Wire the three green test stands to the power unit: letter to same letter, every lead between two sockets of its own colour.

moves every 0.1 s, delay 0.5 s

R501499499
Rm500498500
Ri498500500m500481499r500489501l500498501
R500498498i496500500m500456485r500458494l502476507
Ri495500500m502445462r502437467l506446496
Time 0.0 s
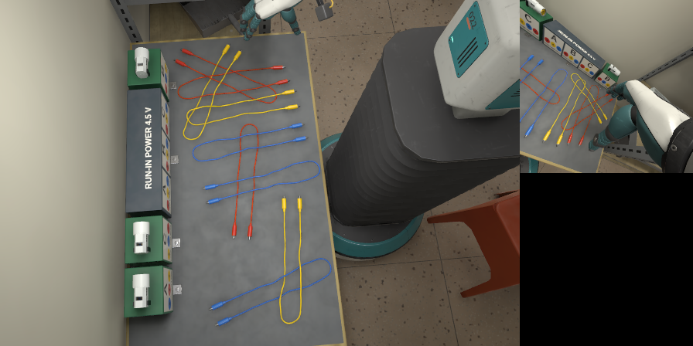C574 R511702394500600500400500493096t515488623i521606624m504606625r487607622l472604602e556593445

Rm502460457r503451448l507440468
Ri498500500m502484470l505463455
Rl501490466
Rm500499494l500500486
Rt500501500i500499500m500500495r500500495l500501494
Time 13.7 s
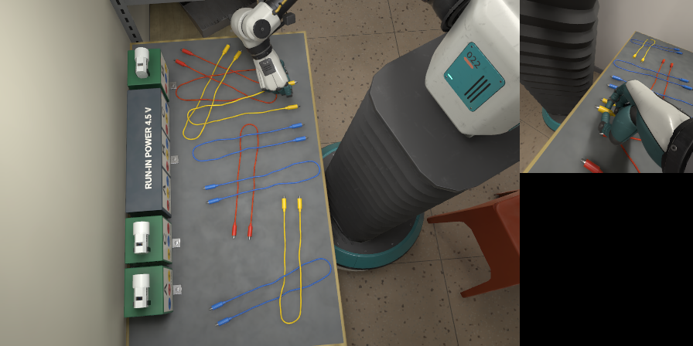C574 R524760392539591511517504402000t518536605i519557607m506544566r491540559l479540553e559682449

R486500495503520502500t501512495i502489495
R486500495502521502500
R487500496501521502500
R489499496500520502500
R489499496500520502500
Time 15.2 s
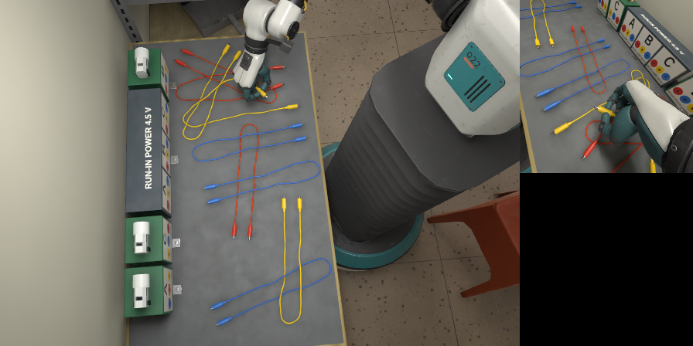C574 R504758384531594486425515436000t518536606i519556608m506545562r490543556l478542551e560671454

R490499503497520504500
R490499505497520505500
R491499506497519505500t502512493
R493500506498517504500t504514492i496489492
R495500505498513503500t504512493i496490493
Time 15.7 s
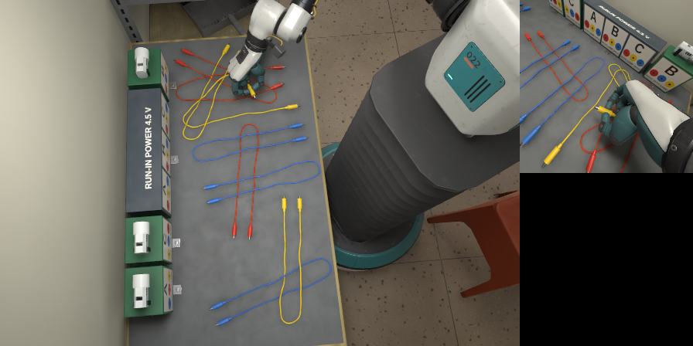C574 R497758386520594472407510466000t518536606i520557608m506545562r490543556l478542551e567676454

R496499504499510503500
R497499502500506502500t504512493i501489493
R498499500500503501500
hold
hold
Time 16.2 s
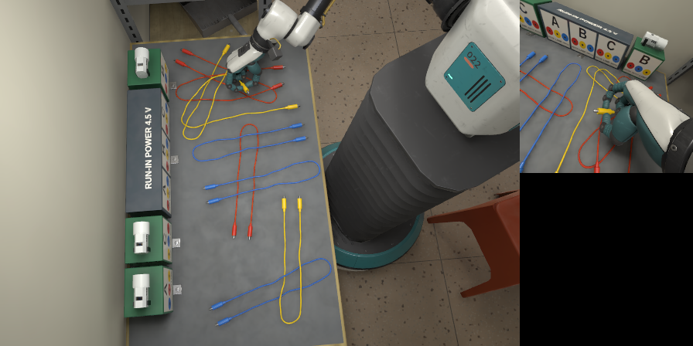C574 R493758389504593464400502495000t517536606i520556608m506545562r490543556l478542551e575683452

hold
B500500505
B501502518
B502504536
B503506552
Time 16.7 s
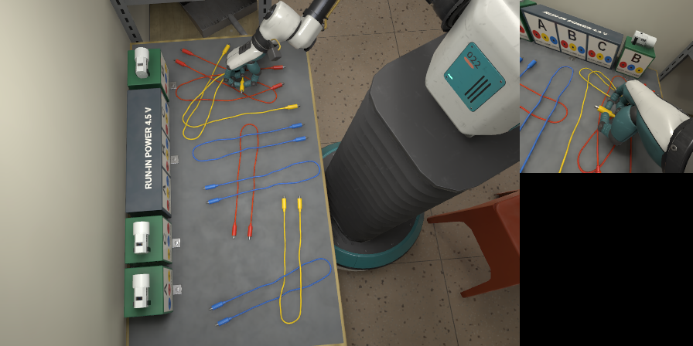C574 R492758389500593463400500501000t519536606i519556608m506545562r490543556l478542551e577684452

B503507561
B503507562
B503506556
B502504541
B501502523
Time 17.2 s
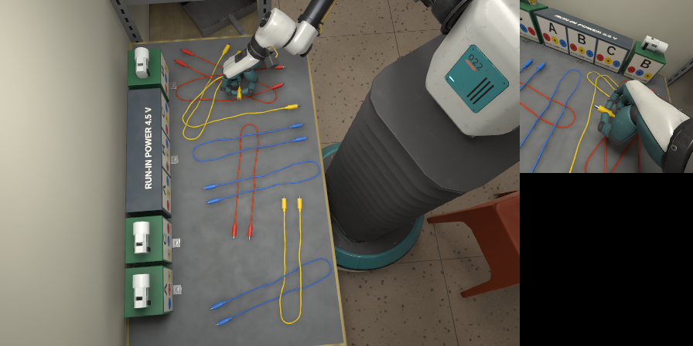C574 R488758377503593463400500491000t519536606i519556608m506545562r490543556l478542551e567684447

hold
hold
hold
hold
hold
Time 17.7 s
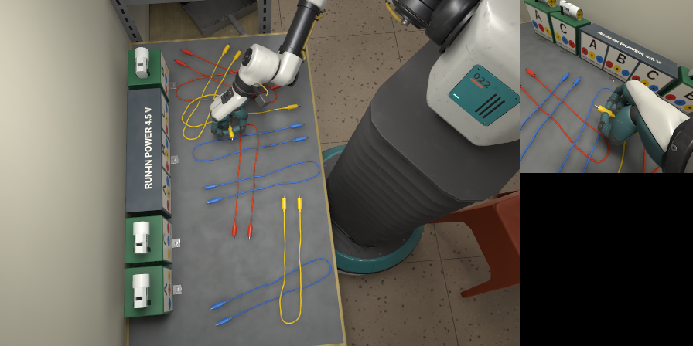C574 R484758353510593465403501475000t519536606i519556608m506545562r490543556l478542551e551684436

R498499498500503500500
R497499497500507500500t500512494
R495500496501511500500
R494500495501514500500
R492500495501517500500
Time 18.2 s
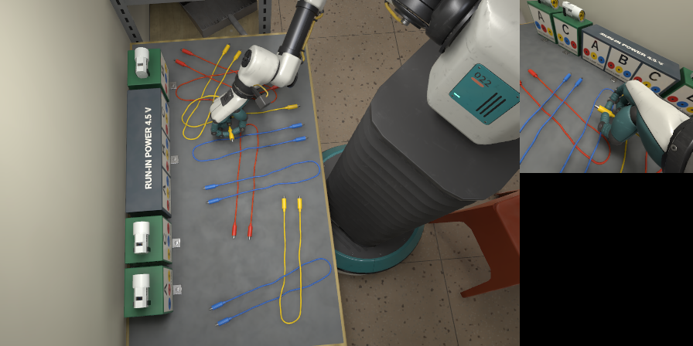C574 R484758353510593465403500474000t519536606i519556608m506545562r490543556l478542551e550684435

R491499495501519500500
R490500494501520500500
R490500494501521500500
R490500494501521500500
R490500494501521500500
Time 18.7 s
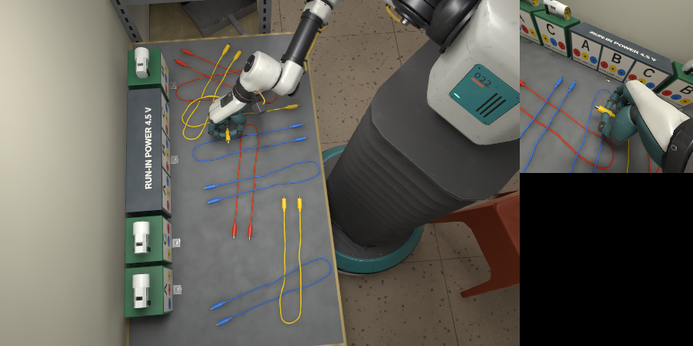C574 R481758352503593464400501494000t519536606i519556608m506545562r490543556l478542551e556694430

R490500493501521500500
R490500493501521500500
R490500494502520500500
R490501494502520500500
R490500494501521500500
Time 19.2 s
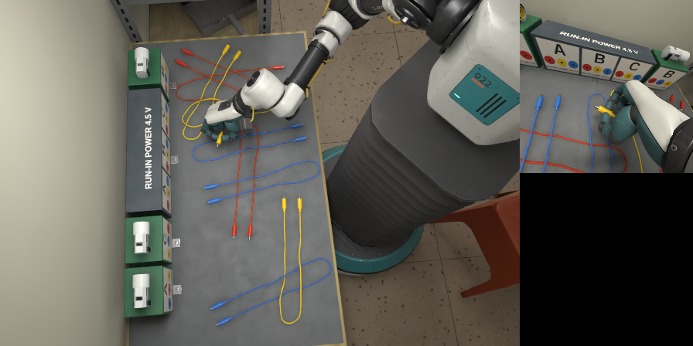C574 R476759350491594466404501529000t518536606i519556608m506545562r490543556l478542551e564710414

R490500494501521500500
R490500494501521500500
R490500494501521500500
R490499494501521499500
R490499494501521499500
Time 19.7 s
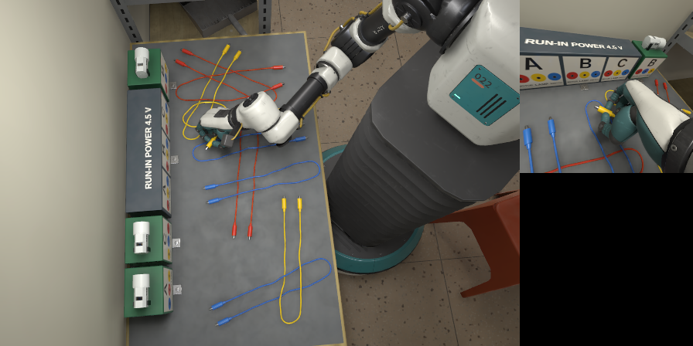C574 R470759347480594473421501561000t518536606i519556608m506545562r490543556l478542551e564720394

R490500494501521499500
R491500494500521500500
R490500494500520500500
R490500494500520499500
R489501494501520499500
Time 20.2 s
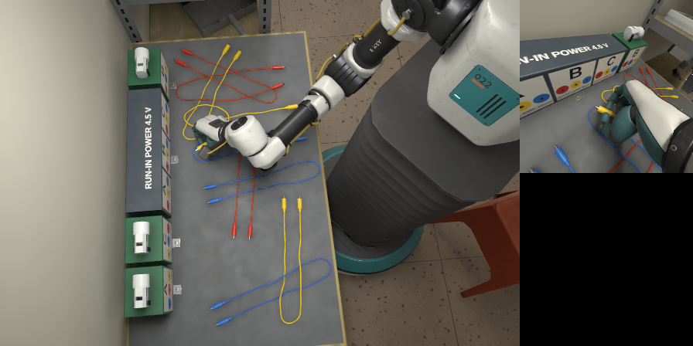C574 R465760345473595482445500583000t518536606i519556608m506545562r490543556l478542551e560722380

R487502494501519499500
R482506495500515500500
R479509497500510500500
R481509499500505500500
R487506499500502500500t502514492i503486491
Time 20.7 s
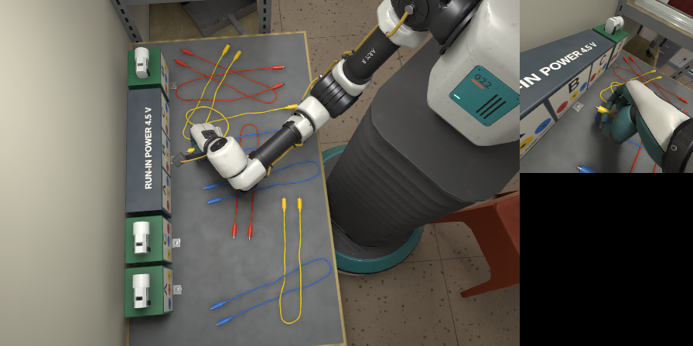C574 R459761343470595494481500598000t518536606i519556608m506545562r490543556l478542551e548720362

R494503500i503487491
Rt501511494i502489493
hold
hold
hold
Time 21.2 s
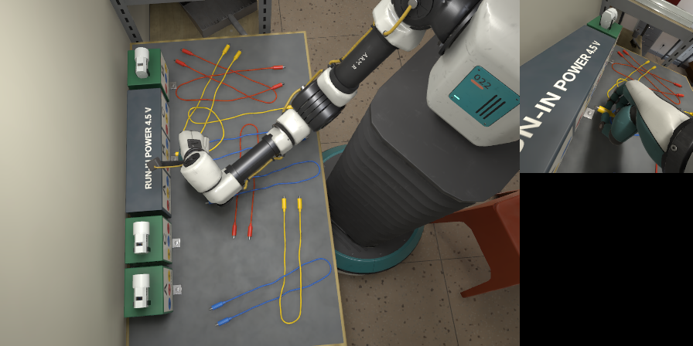C574 R451765342470595499497500600000t518536606i519556608m506545562r490543556l478542551e538714353

hold
R500500500498505497500
R499501501496510494500t504512493i497489492
R498500502495513493500
R499501503496512494500
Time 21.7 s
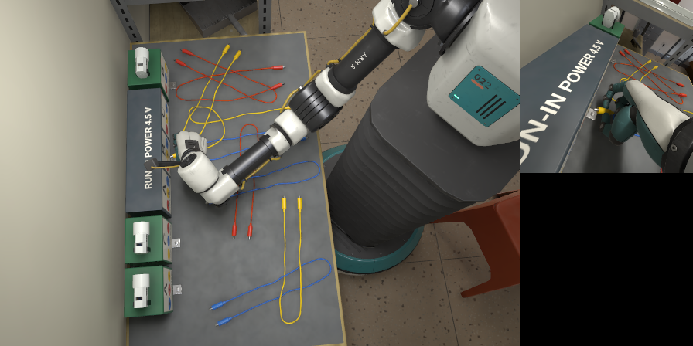C574 R449766342469595499497500600000t517536606i524555607m506545562r490543556l478542551e537713352

R498500502497507496500i501489493
R497499500t502512494
R496497499i502489494
R497497499
R497495498
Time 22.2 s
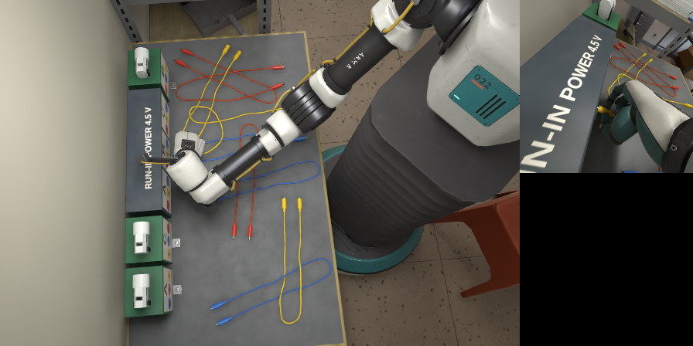C574 R449767342476597498510505599000t519536606i520556607m506545562r490543556l478542551e532710350

R496494497t502514492i503487491
R496494497t502517491i504484489
Rt502519489i504481487
R497497499500500501500t502520487i505479484
R497497499t503522484i506477481
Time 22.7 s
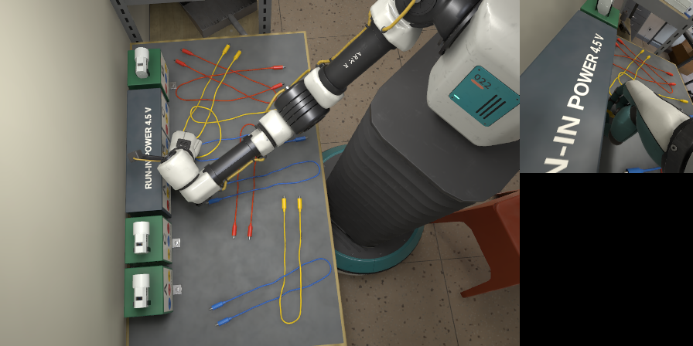C574 R447767342479598497514506599000t519536606i519556608m506545562r490543556l478542551e528706348

Rt503523484i506476480
hold
hold
R500497500
R503498501
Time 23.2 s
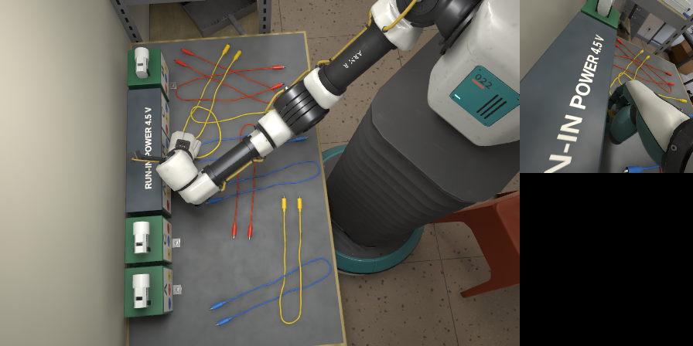C574 R447767342479598497515506599000t520537606i518557608m506545562r490543556l478542551e527705347

R506499502
R508500503
R507500502t501520487i505480484
Rt501516490i504483487m500501499r500501498l500501499
Rt500512494i503486491
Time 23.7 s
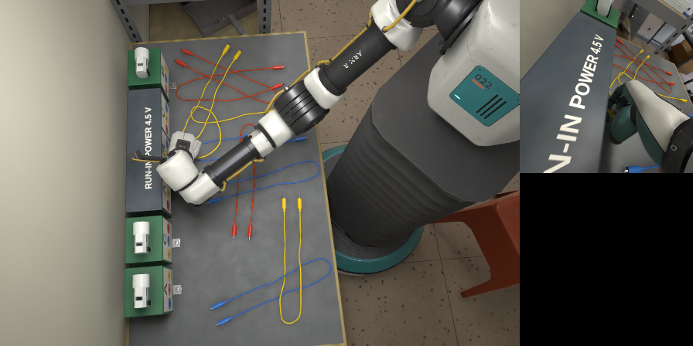C574 R447767342478598497515507599000t520537606i518557608m506545562r490543556l478542551e528706348

Rt500510495i503488492r500501499
hold
hold
Rm500499501r500500501l501499501
R502497500
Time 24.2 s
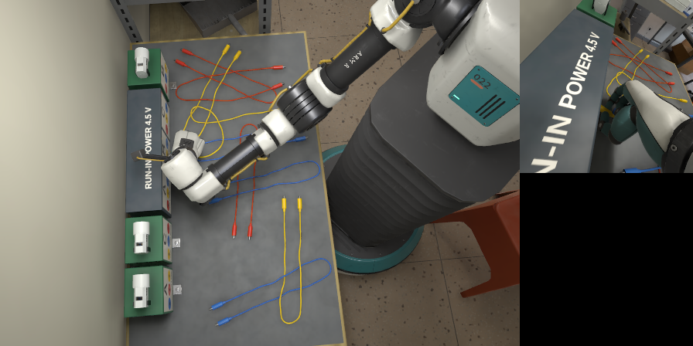C574 R449767342478598497514507599000t520537606i519556608m506546561r490543554l478543550e530708350

hold
hold
hold
hold
R500497500502495502500
R500496500503489504500
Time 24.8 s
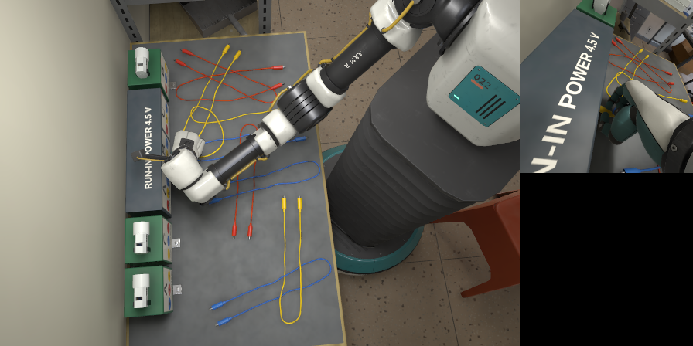C574 R449767342478598497514507599000t519536606i518556608m506545562r490543556l478542551e530708350

R500497499504485505500
R500497499503485505500
R500497499503485506500
R499496500503486506500
R498497500502490504500
R496497499
R496498499
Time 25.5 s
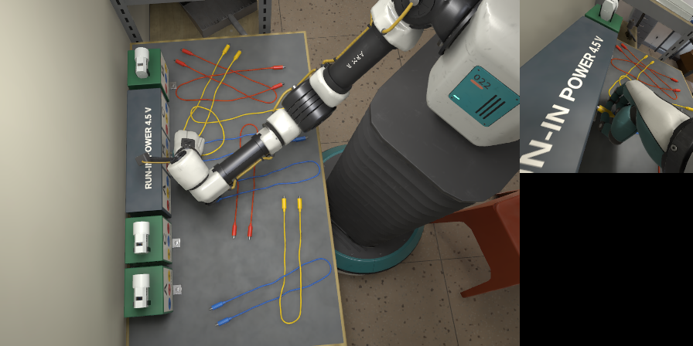C574 R449767342475597497502503600000t519536606i518556608m506545562r490543556l478542551e533711352

R496498499
R496497499500500499500t500512494i503487491
R495496498500500498500t501515492i504484489
Rt502517490i504482487
Rt503519488i505480484
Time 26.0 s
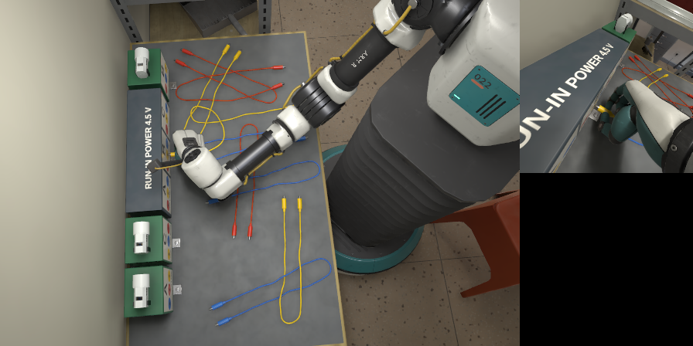C574 R447766342469595495483499598000t519536606i519556608m506545562r490543556l478542551e538714355

Rt503522486i505478482
Rt504524484i506477480
hold
R497496498500500500500
R495495497500500499500
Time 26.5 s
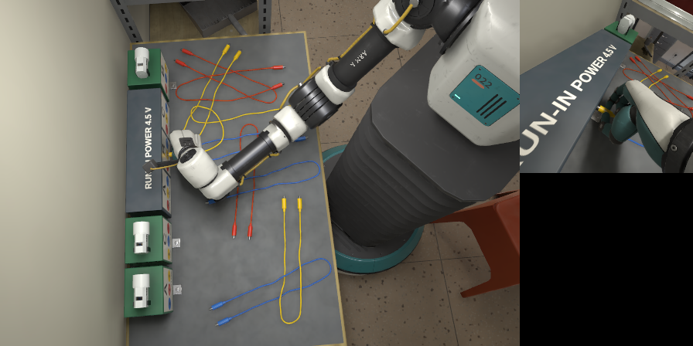C574 R446766342471596496483499599000t518537606i518556608m506545562r490543556l478542551e536713354

R494495496
R495498496
hold
R497497497
R497496497
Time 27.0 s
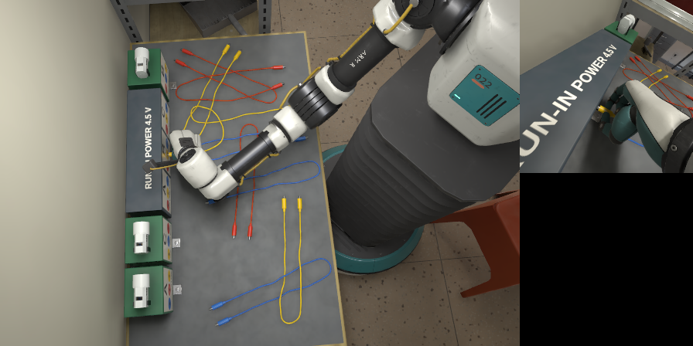C574 R446766342472596496483499599000t518537606i518557608m506545562r490543556l478542551e536713354

hold
hold
R496496496
R495495496
R493495495
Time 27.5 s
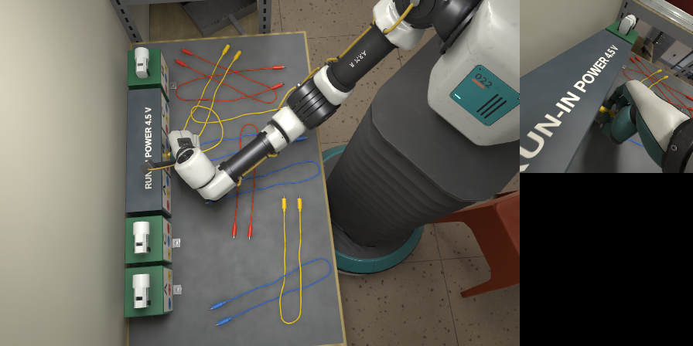C574 R445766342472596496483499599000t518537606i518557608m506545562r490543556l478542551e535712353

R492495494
R490495492
R488495491
Rt504523483i506476481
hold
R495496496
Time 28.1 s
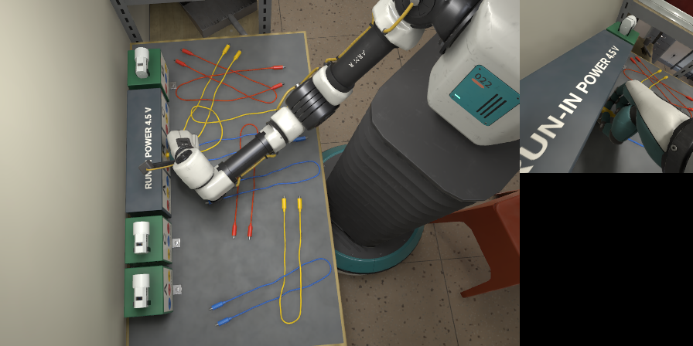C574 R445766342473596496484499599000t518537606i518557608m506545562r490543556l478542551e534712353

R500497500
R501497500
hold
hold
R498497497
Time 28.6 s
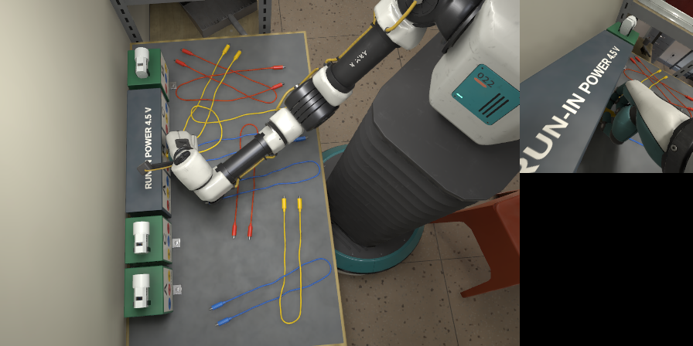C574 R444766341473596496484499599000t516538605i518558608m506545562r490543556l478542551e533711352

R496497496
R494497495
R493497494
R491497494
R490496493
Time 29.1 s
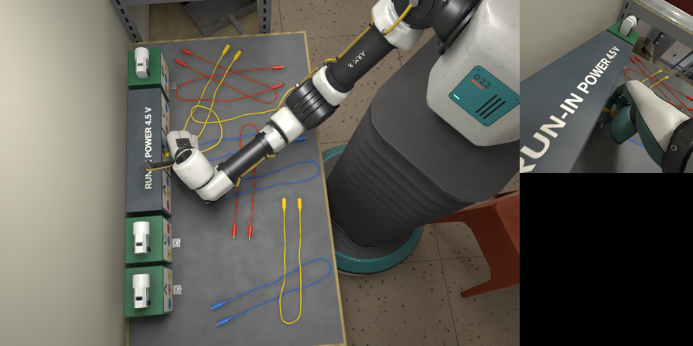C574 R445766341472596496483499599000t517538606i518558608m506545562r490543556l478542551e534712353

R489495493
R489493493
hold
hold
R490497493
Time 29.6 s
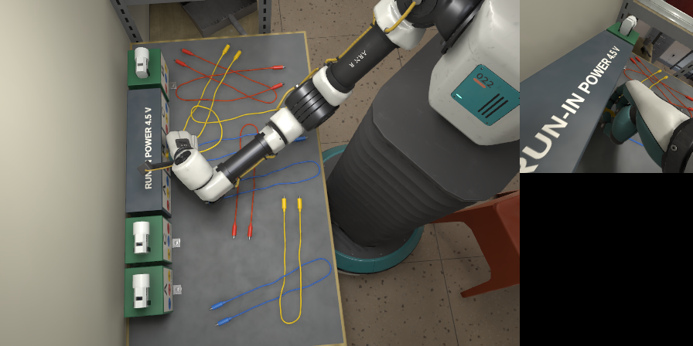C574 R444766341473596497484499599000t516538605i518558608m506545562r490543556l478542551e533711352

R490500493
R491501493
R491500493
R489498493
R488496492
R488495492
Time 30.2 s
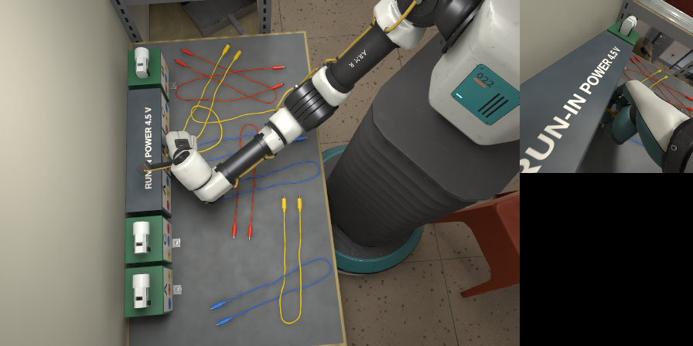C574 R444766341473596497484499599000t515539605i518558608m506545562r490543556l478542551e533710351

R490495493
R496496497
R502496501
R503497502
R502497501
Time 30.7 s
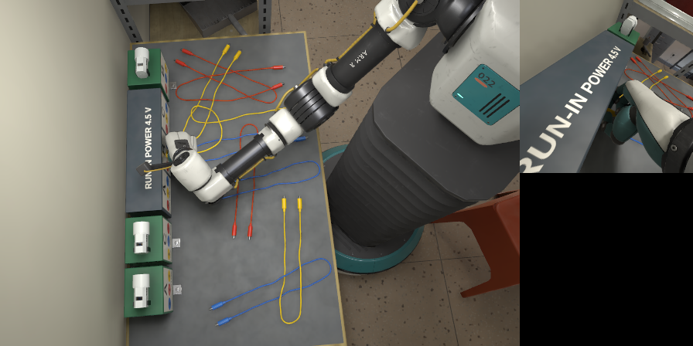C574 R444766341473596497484499599000t514539604i518559608m506545562r490543556l478542551e532710350

hold
hold
R501497499t503512493i503486492
Rt499500500i500499500
Rt500498500i500502500
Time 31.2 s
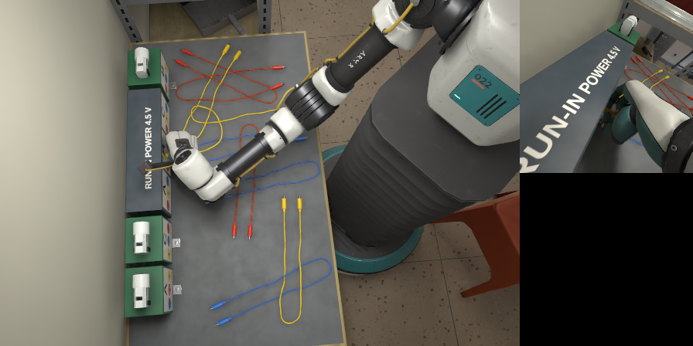C574 R444766341472596496483500599000t516539605i518558608m506545562r490543556l478542551e534712353

Rt500497500i500504500
Ri500502499
hold
R505498501t501499500m500499503r500499502l500499501
R510498502t502498501m500499506r500496504l501497503
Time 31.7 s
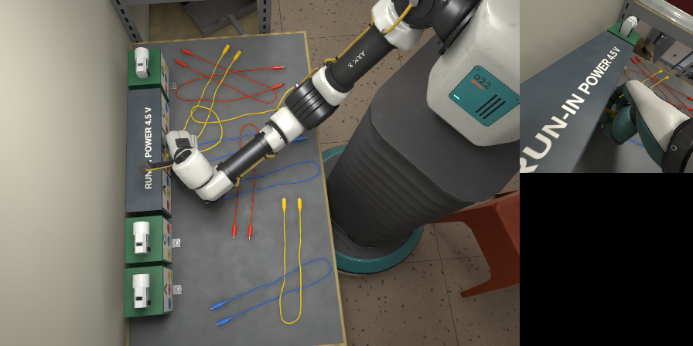C574 R444765341472596496483499599000t515537606i518559609m506545562r490543556l478542551e534712353

R515498502r500499505l500499504
R517497502m500500506r500499503l500499503
R513497502m500500506r500501504l500501504
Rm500500502r500500504l501499504
R502498500m500500502l501499504
